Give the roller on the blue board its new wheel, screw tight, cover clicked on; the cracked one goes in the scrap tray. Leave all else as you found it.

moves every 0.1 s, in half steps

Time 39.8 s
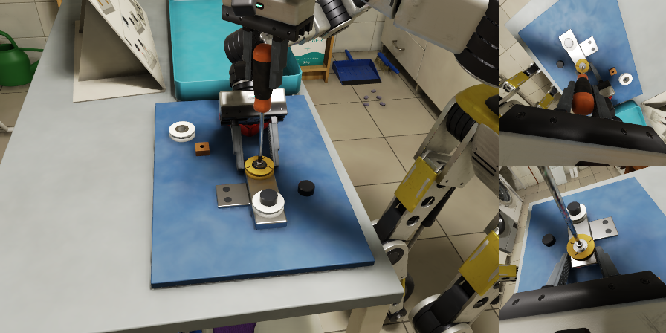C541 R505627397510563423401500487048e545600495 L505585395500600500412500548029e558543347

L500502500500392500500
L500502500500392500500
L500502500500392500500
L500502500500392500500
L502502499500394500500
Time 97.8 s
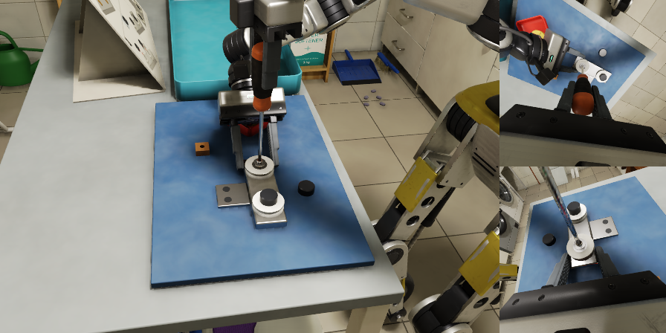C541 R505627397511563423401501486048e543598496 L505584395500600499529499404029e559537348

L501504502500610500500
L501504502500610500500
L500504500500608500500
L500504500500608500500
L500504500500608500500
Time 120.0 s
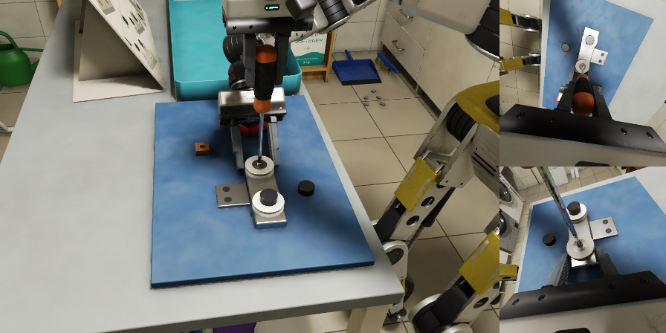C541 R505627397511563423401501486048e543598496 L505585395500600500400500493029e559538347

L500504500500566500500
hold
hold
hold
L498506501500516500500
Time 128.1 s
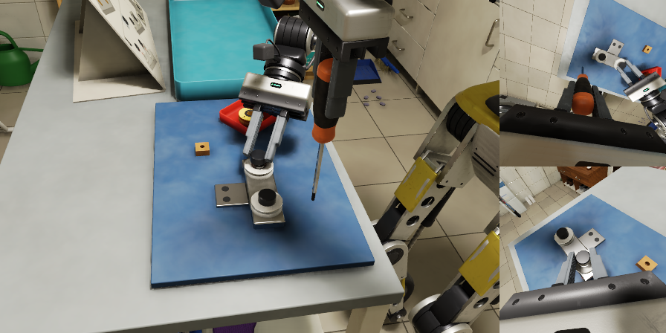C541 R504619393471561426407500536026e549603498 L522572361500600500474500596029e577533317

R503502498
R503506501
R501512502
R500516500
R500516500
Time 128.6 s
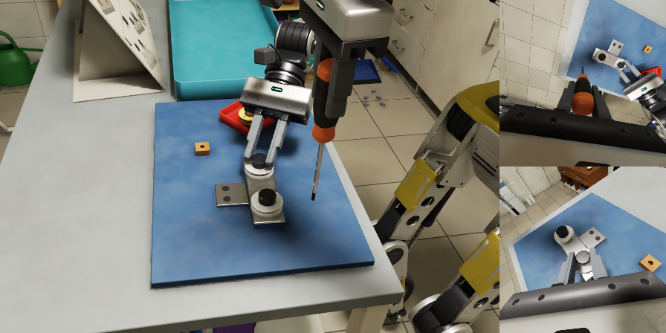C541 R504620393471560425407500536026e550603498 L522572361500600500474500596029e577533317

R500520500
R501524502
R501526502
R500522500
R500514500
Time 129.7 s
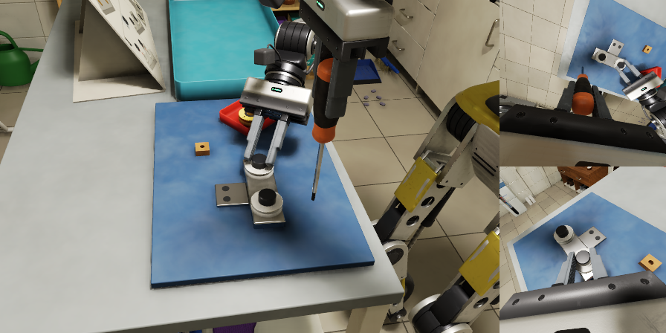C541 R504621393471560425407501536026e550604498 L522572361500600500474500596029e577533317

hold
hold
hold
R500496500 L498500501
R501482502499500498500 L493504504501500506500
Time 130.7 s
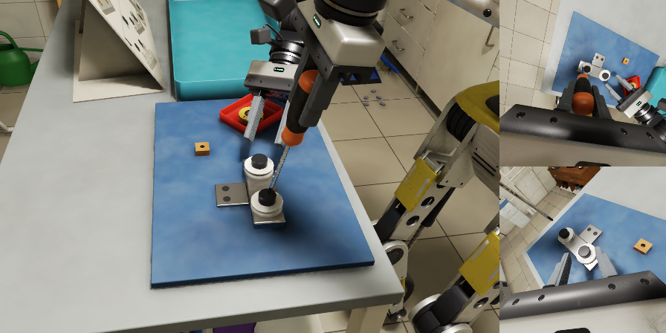C541 R507615400472561426414518548045e552603501 L514578365476597510476484596029e580538313

R512490535491524473500 L464524517513500537500
R512490535492524472500 L464524517513500537500
R512490535492522472500 L464522517515500536500
R511488533491522473515 L464522517515500536500
R508486525491524473500 L465522516513500537500
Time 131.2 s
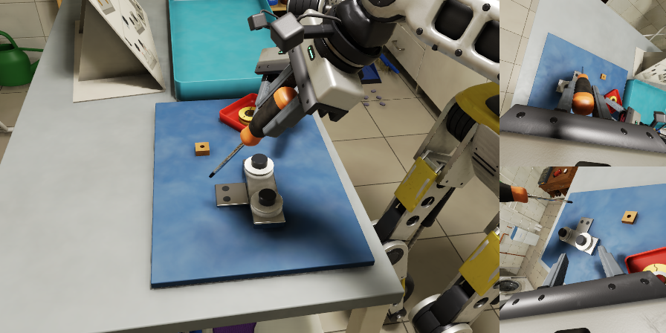C541 R510612409471562427434543562060e558603508 L504584370446581522484464592029e584548308

R505482516492524472500 L465522516512500535500
R499478505492522472500 L465522516512500535500
R495474496491522473500 L468522517513500537500
R492468486491524473500 L470520516514500534500
R489466481492524472500 L472516515513500532500
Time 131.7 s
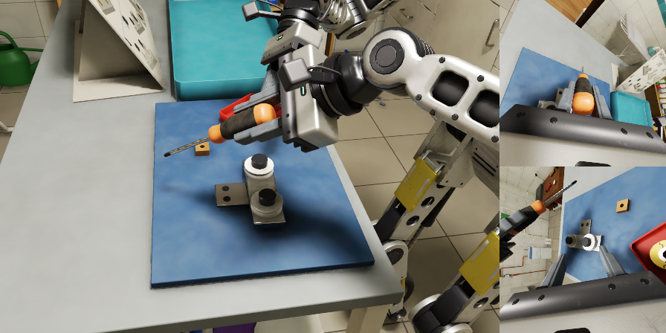C541 R509604408471562427463563569060e557605504 L496590374423557531498450587029e588560306

R486466481492522472500 L477512512510500524500
R487466480492522472500 L485508507506500517500
R487464480491522473500
R487464480492524475500 L498502501
R487466480493524474500
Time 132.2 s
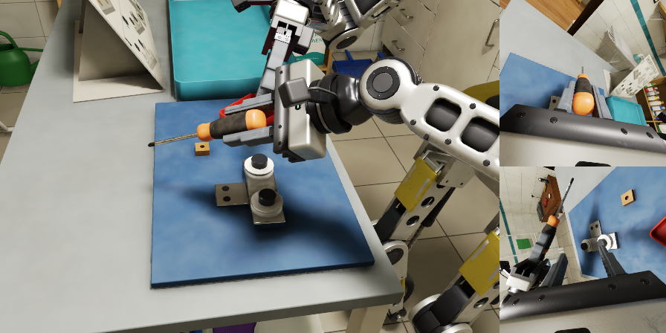C541 R506595403472564428495574567060e550606492 L493591376418547533504447585029e589567307

R487466480492522472500
R487466480491522473500
R487466480491524473500
R487464480491524473500
R487464480491524473500
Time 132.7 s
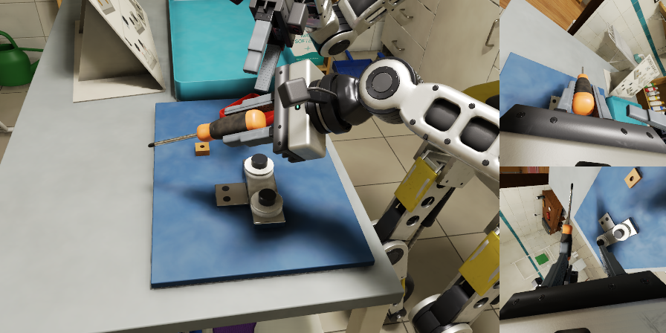C541 R502586397473564428529577557060e544603480 L493592376418547533503447585029e589567307

R487466480492522472500
R488468477492522472500
R485478467492522475500
R480496456494520478500
R478520445496512486500
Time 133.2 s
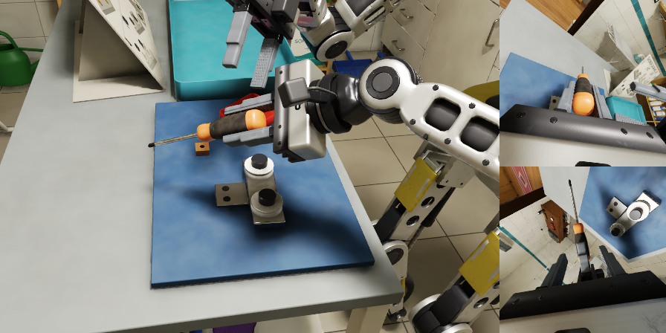C541 R497581388474565429556570544060e539599468 L493591376418547533503447585029e589567307

R481540441497506495500
R482546443e516512469
R483546449
R488538461
R491526473
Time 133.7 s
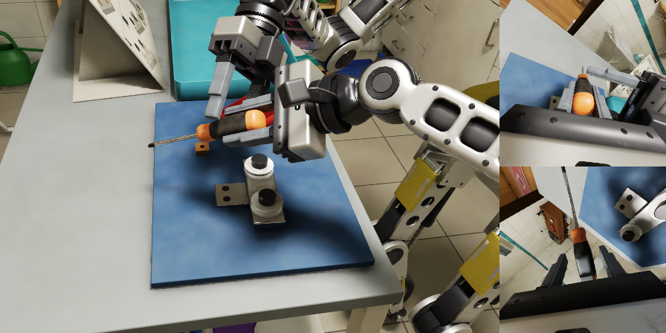C541 R493592375474565428558570542060e542601460 L493592376418547533503447585029e589567307

R494514487
R500504496500500500500
hold
R500500500500500500460
R500500500500500500460
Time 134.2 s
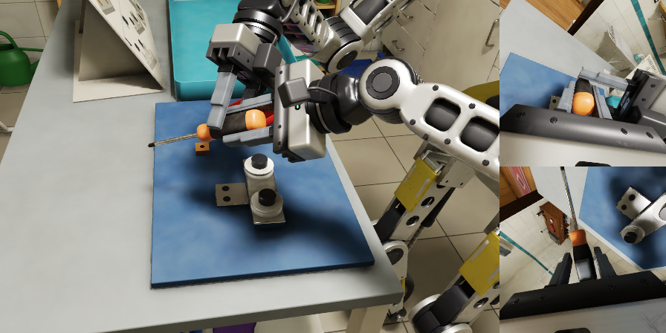C541 R492593374474565429558570542033e542601459 L493591376418547533503447585029e589567307

R500500500500500500460
R500500500500500500490
R500500500500500500490
R500500500500500500490
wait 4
L500500500500500500525
hold
hold
hold
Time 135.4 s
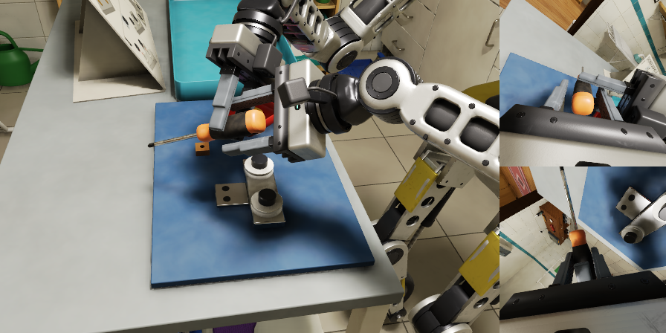C541 R492593374474565429558570542032e542601459 L493591376418547533503447585054e589567307

L510494496
L525486492
L546474484
L567462475
R503500498503498501500 L574454460506498499500
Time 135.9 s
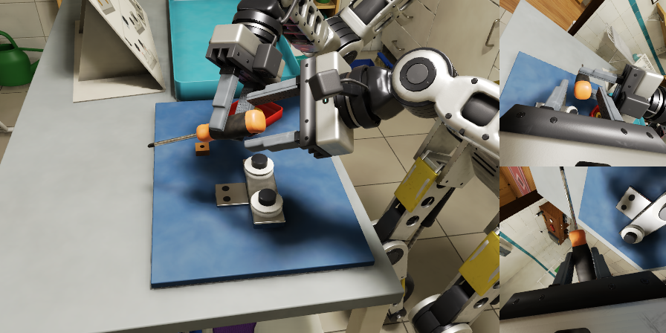C541 R492593374474565429558570542032e542601459 L502586372418547533503447585054e597564302

R507504496507494503500 L569454444513494494500
R514508489513490506500 L557456428521488492500e591458465
R521512485521484508500 L543460417527484491500
R526516482526480508500 L535462411530484488500
R526520482527480509500 L531464409532484487500
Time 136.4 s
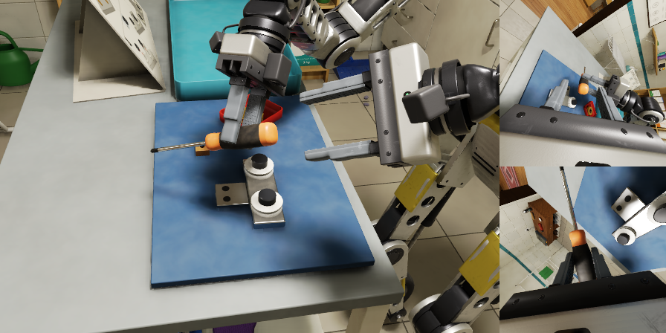C541 R496596371479574436549565559032e539597456 L516575352418547533490432572054e620554293

R528520481528480511500 L531462409533482489500
R528518481530478510500 L532464410530482488500
R528516481529478508500 L530464411530482488500
R528518481527478509500 L529466417530484488500
R528518481527478509500e486466473 L526472431525486492500
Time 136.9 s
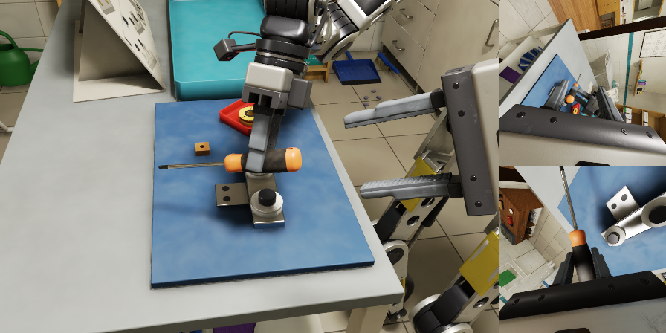C541 R504601365483587454530549582032e536590449 L524565328418547533471416547054e638550293

R526516482528480511500e481458476 L519480451517490494500
R526516482528480511500e483454473 L510488470511494495500
R526520482529478508500e492458467
R526524482529478508500
R528530481527478509500
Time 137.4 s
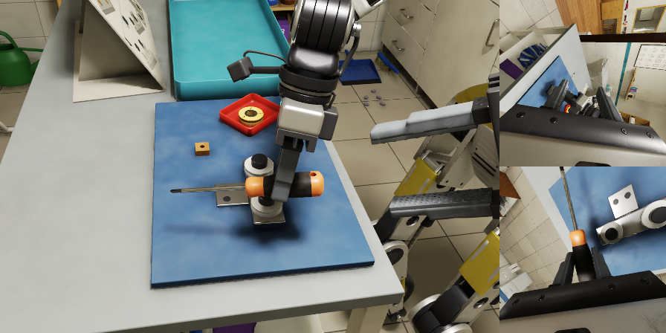C541 R511607360482595475508526596032e533579440 L526562321418547533466414537054e642549293

R526540482527478509500e511472460
R525552483527480509500e512472462
R523554484524482509500e515476460
R519548486519484507500e518486464
R511536491513490506500
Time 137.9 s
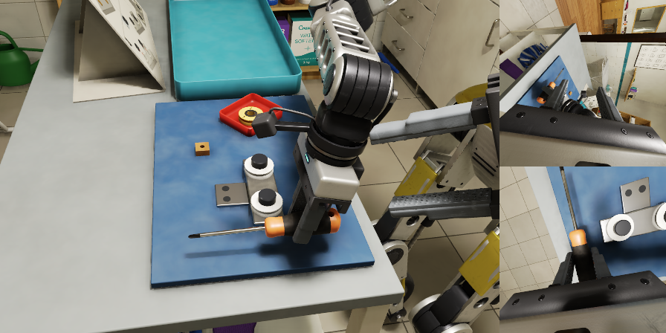C541 R517620355478597495489503599032e537573430 L526562321418547533466414537054e642549293

R505528497
R503524501
R500522500
R500520500
R502518499
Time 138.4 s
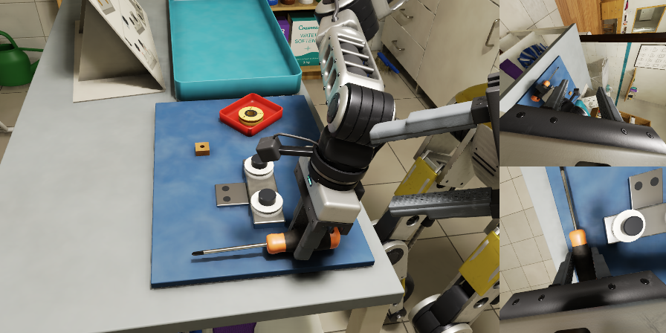C541 R518626355477597497488500599032e539575428 L526562321418547533466414537054e642549293

R502514499500500500524
R500508500
hold
hold
hold
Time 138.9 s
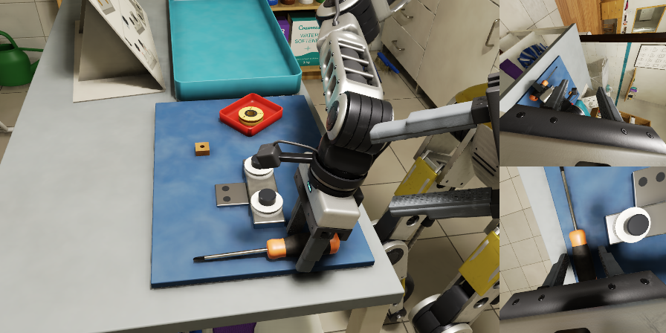C541 R518628355477597497488500599056e539576428 L526562321418547533466414537054e642549293

hold
R500480500
R500460500500498500500
R500440507497494502500
R499428517496488505500
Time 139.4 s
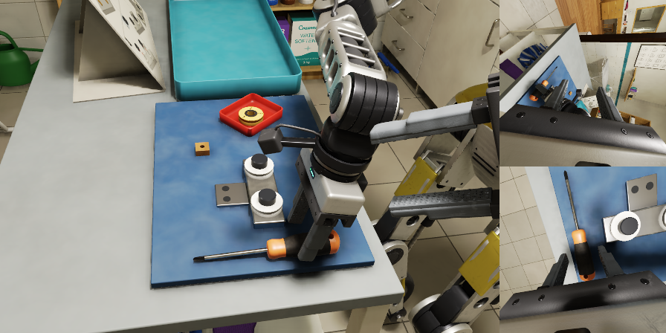C541 R518621355476597495486501599056e537573430 L526562321418547533466414537054e642549293

R498426527492478510500
R499432536488472512500
R500442538487470513500
R500454535487468513500
R501466532488468515500
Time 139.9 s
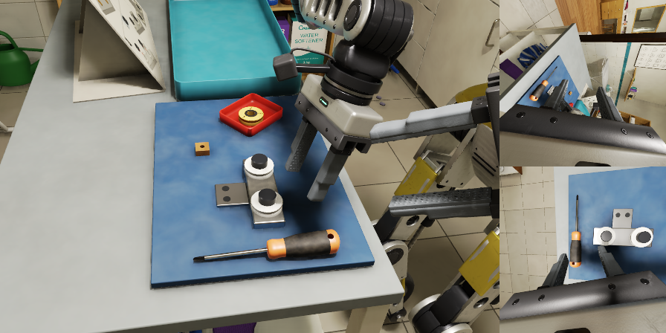C541 R518604364469592478461508592056e527571445 L526562321418547533466414537054e642549293

R500476531488468515500
R500482531487468513500
R502484529487468513500
R502484529487468513500
R503486528487468513500
